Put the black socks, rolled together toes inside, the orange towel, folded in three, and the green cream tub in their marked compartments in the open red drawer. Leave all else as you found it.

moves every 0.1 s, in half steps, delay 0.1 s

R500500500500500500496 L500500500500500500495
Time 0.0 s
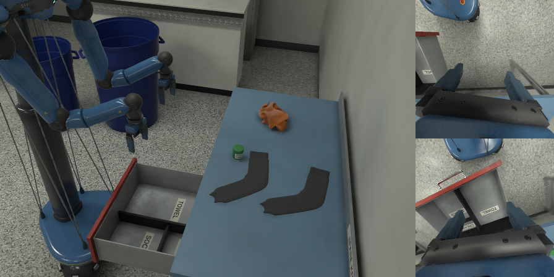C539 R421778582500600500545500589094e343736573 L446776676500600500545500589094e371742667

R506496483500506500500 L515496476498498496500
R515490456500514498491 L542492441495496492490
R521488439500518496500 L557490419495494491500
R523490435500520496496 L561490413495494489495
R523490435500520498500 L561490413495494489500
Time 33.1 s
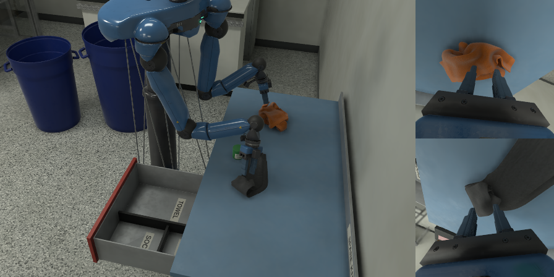C539 R545797558492592462584527547038e474765597 L581789695526597502498499600037e496771688

R478492484526492483506
R472496479528492485500
R465500476529492487506
R463502474529494487500
R465502476527494487500
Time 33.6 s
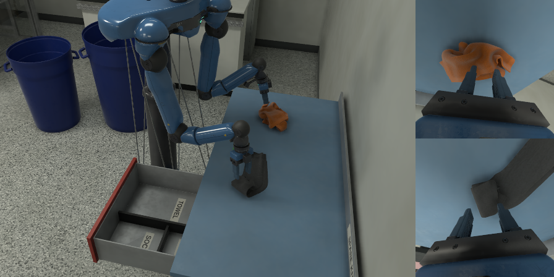C539 R538795553510599488582499558056e465768593 L581789695526597502498499600037e496771688

R480500486517496490500
hold
hold
hold
R500500500
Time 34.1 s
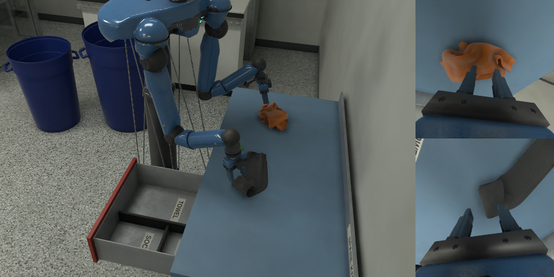C539 R533795549518598501579485559056e462768591 L581789695526597502498499600037e496771688

hold
R504524498504498504504
R511564495513494507500
R513582494515494504503
R508572495510498503500
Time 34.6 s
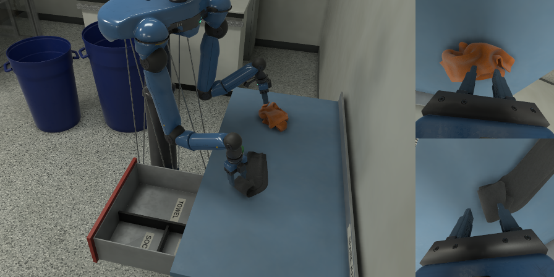C539 R534802549515599506579484560061e463768589 L581789695526597502498499600037e496771688

R504550498504500502486
R500526500500500498500
R500512504502500496482
R503510508506500495500
R507510507507500491490
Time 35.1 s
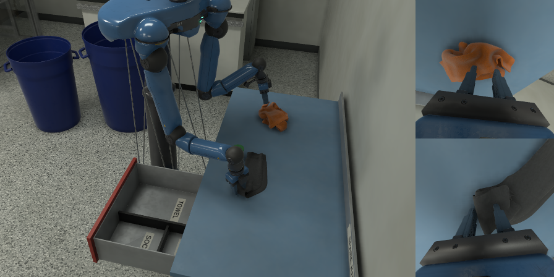C539 R536813549516598512578480560035e463767589 L581789695526597502498499600037e496771688

R509510509511500489490
R507510509511500489490
R509508509509500491490
R507508507500500502491
R507508507488500517492
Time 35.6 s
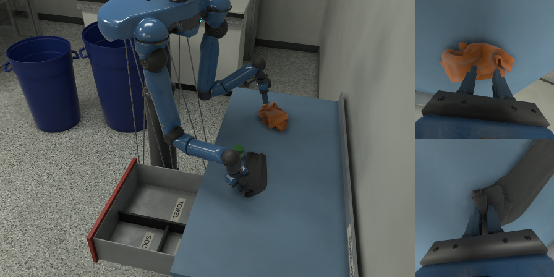C539 R538813550527594520575467557017e461768588 L581789695526597502498499600037e496771688

R505508506479500528494
R505506506477500531495
R504506504477500529500
R502506504479500526500
R500504504483500524500
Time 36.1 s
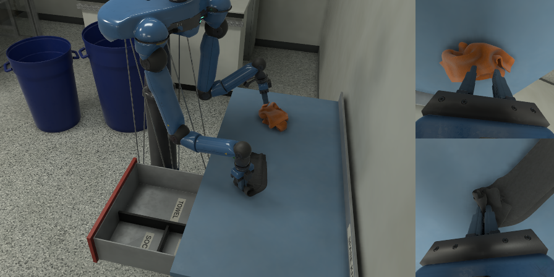C539 R540812552506600504579493561008e468766589 L581789695526597502498499600037e496771688

R500506502485500524500
R500498502480500520500
R502482504472500515500
R505470506465500512500
R505462506465500512500
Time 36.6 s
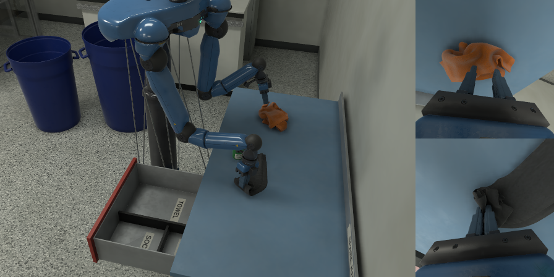C539 R540810552486598484578521559008e475764591 L581789695526597502498499600037e496771688

R505462508465502510500
R511468511463502508500
R513474513463502508500
R516476514465502508500
R518484520469498511500
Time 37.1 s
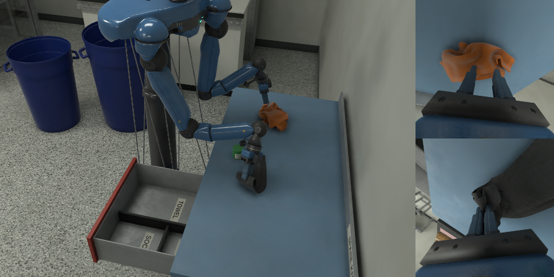C539 R543801555477585452575547546008e479764597 L581789695526597502498499600037e496771688

R525494529478492517500
R528506535486488522500
R526514535493484527500
R520520532500482532500
R513522527506482532500
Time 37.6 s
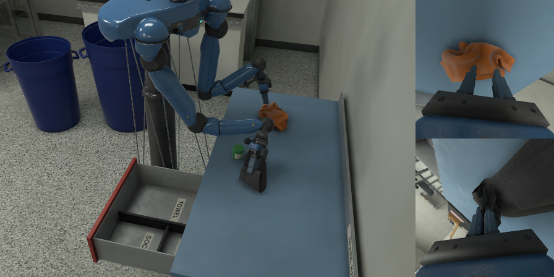C539 R550801563469569434561567542008e488759603 L581789695526597502498499600037e496771688

R511524523508482531500
R510524521506484532500
R506516515505488524505
R503502508503494512500
R500496500502498502518
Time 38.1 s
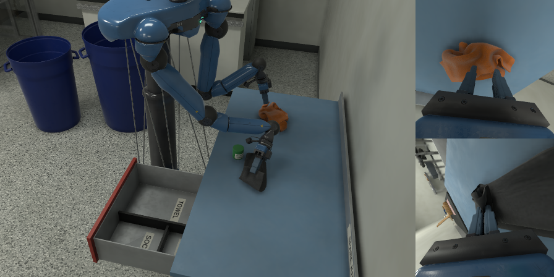C539 R553807569460562432532579552008e499752606 L581789695526597502498499600037e496771688

R498494496
R500488504501500492500
R510480521504500477500
R515476528507498469500
R513474527511498469500
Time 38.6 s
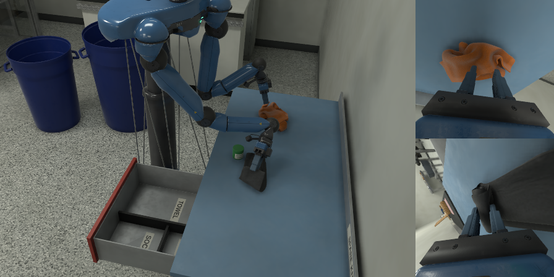C539 R554804571466566433537575554026e495754607 L581789695526597502498499600037e496771688

R506476517517498472505
R496480504523496475500
R489480495526494479509
R487480491528492481500
R487482493530492481513
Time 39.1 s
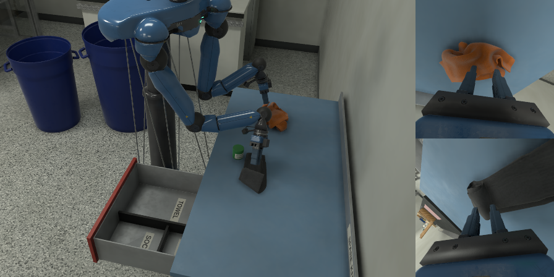C539 R555797574487583446552552567026e483762605 L581789695526597502498499600037e496771688

R487482491528494481500
R486484485528494483508
R483490478530494485500
R481496470533494486509
R478500462533492488500
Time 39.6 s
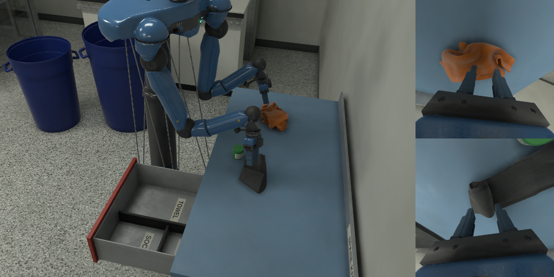C539 R551793571507596472554520582047e473766599 L581789695526597502498499600037e496771688

R475502458533492490508
R475502458535494490500
R480502468525496491500
R490502485512498497500
hold
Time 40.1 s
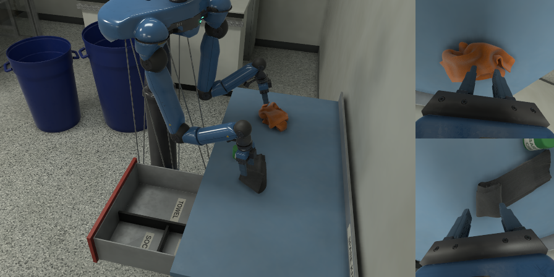C539 R545793560518598502549489586064e468767591 L581789695526597502498499600037e496771688

hold
hold
hold
R505534491511508505500
R510568485521516508500
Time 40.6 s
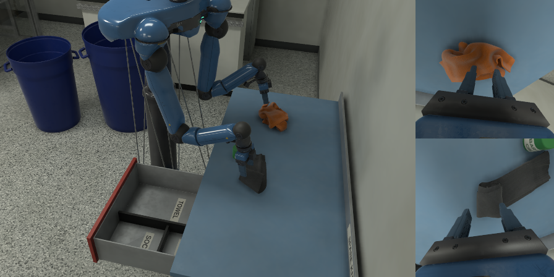C539 R544794560518598504549488586064e468767591 L581789695526597502498499600037e496771688

R510574485521516508500
R507566489515512506492
R503550494508506503500
R500532500502502500480
R500518504502500498500
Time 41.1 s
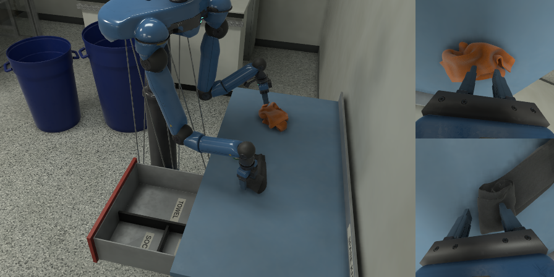C539 R547811557513598518559478577057e471765587 L581789695526597502498499600037e496771688

R503512506504500496488
R503510508507500493500
R505508508511500493490
R507508509511500493490
R505508511508500495490
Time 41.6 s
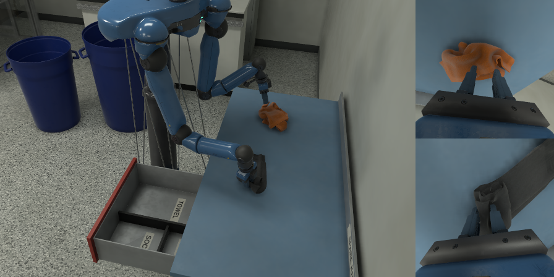C539 R548813558519595524558470576024e470765587 L581789695526597502498499600037e496771688

R505506511500500500490
R505506509493500507492
R505506509483500514493
R503506508476500521495
R503504508472500523495
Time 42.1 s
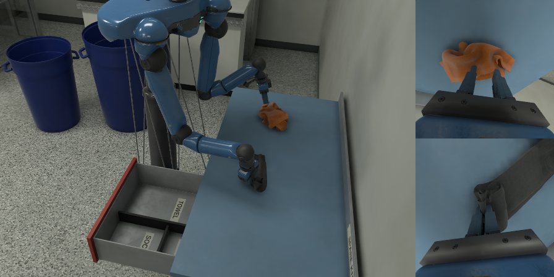C539 R549812560517596521559473576010e471765588 L581789695526597502498499600037e496771688

R501504506472500523495
R500504504474500521500
R500504504476500519500
R498504504480500516500
R500504502479498514500
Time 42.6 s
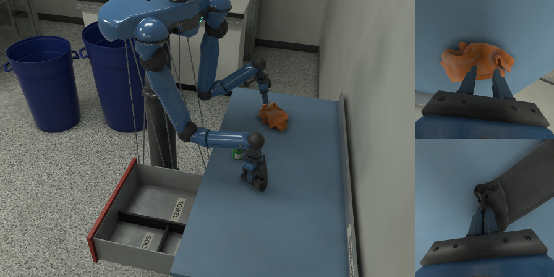C539 R550811561498600497561503579008e477763591 L581789695526597502498499600037e496771688

R500490504475498515500
R501474506470498515500
R503466506465498514500
R503462508463498512500
R505462511465498510500
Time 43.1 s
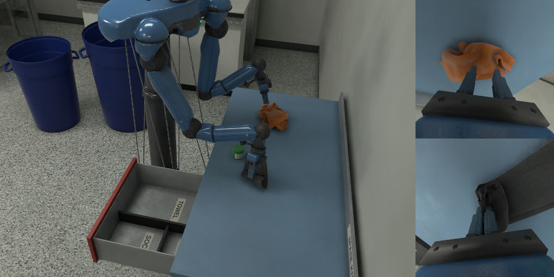C539 R551807562485595472558531576008e482762596 L581789695526597502498499600037e496771688

R508468515465498508500
R508472517464498506500
R508474521464496504500
R511480527469492508500
R513488531473490511500
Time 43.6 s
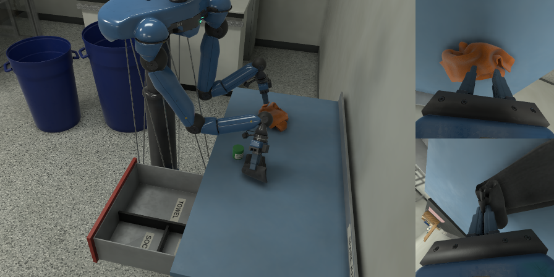C539 R553798567480579442553558562008e485761603 L581789695526597502498499600037e496771688

R514500539482484518500
R515512545490478523500
R511524547494476523500
R507532547496472521500
R503536546496470519500
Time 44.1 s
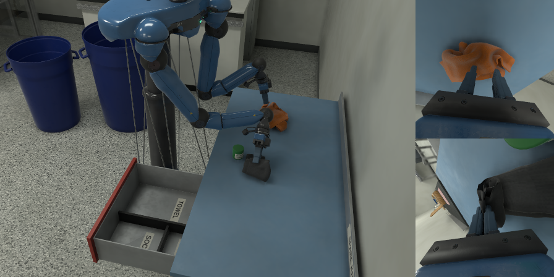C539 R557799578480565427531575558008e489758610 L581789695526597502498499600037e496771688

R501536542498472516510
R499522524499482510505
R499504506500494504517
R500496498
R500490500502500500513
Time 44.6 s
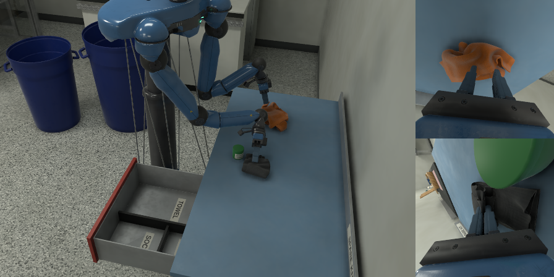C539 R557806586487561422510579561013e488759614 L581789695526597502498499600037e496771688

R502476522510500497500
R507464544522500496513
R502466534527498491500
R495474511529498487504
R489478495530498485500
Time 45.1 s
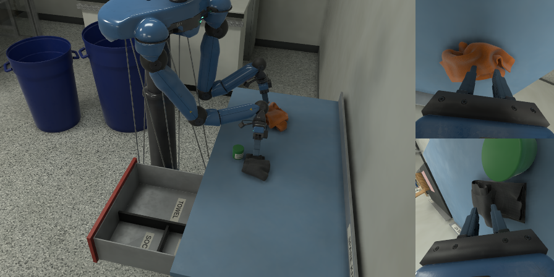C539 R558799593490572432513569571029e486760614 L581789695526597502498499600037e496771688

R489480491530498483503
R489480491528498483500
R489480493528496485504
R491482491528496485500
R492484485529498487509
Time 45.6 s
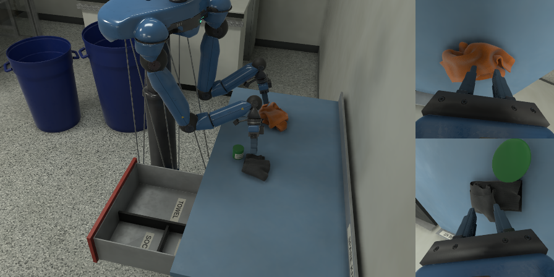C539 R555794591505589455519543588040e476765608 L581789695526597502498499600037e496771688

R491490473531496489500
R490496463531496491509
R491500457531494492500
R493502455532494494510
R493502453532494496500
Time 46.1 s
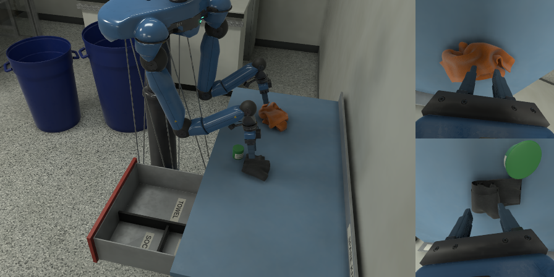C539 R553791583517597484519513597058e470767601 L581789695526597502498499600037e496771688

R493500456530494497500
R495500472520496496500
hold
hold
hold
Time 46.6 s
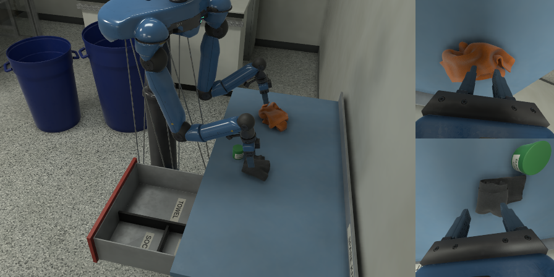C539 R551792574520598506515491599068e470767595 L581789695526597502498499600037e496771688

hold
hold
R502500500
hold
hold
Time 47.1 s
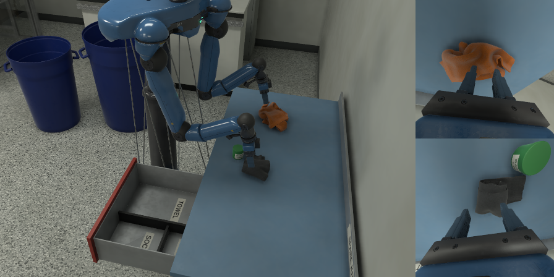C539 R551792574520598505515491599068e470767595 L581789695526597502498499600037e496771688

hold
R502530498509508509500
R505560493520516518497
R507570491522518520500
R505568493520516516500
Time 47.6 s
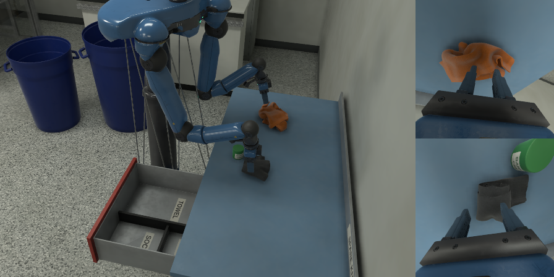C539 R552800573512598514523484596068e472766593 L581789695526597502498499600037e496771688

R504558496511510511500
R500548500504504504485
R500530502502502500500
R498516504502500500486
R501510506506500497500
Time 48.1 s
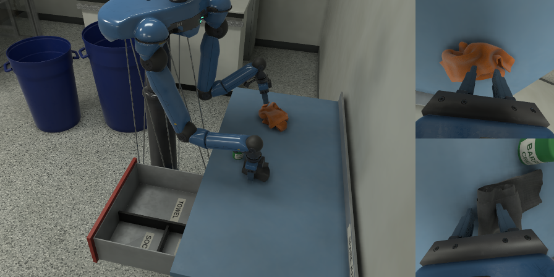C539 R553813573507597522531477592044e475764590 L581789695526597502498499600037e496771688

R503510508512500497490
R503510512514500496490
R502510514514500496490
R502508516508500499490
R502506514496500502490
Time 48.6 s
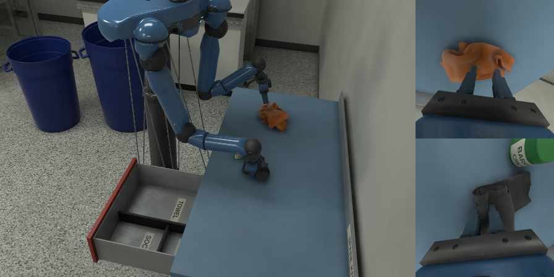C539 R554813576512594533530465589021e475764589 L581789695526597502498499600037e496771688

R501506512483500508490
R501508510471500511492
R501506508465500512493
R501506506463500512494
R501506506467500512494
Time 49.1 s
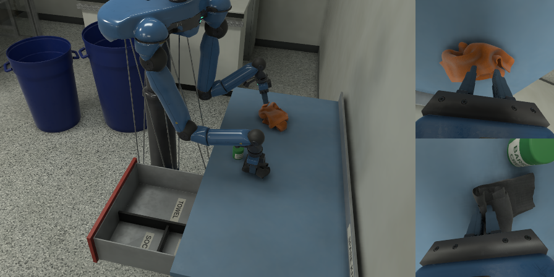C539 R555812578505599512532487594011e476764593 L581789695526597502498499600037e496771688

R498504504471500511494
R498506502473500511500
R498502500475500509500
R495478489471498509500
R491454477465498510500
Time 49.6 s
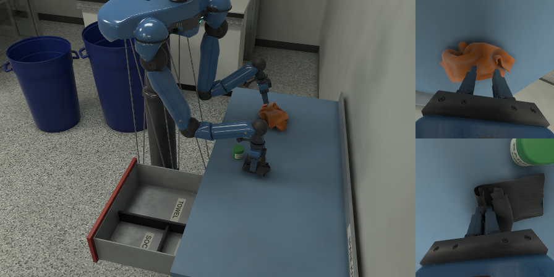C539 R555810578496599486532515594011e479764598 L581789695526597502498499600037e496771688

R494446481462498506500
R497452492462498502500
R500460502462500500500
R503468510462500500500
R506478519464498502500
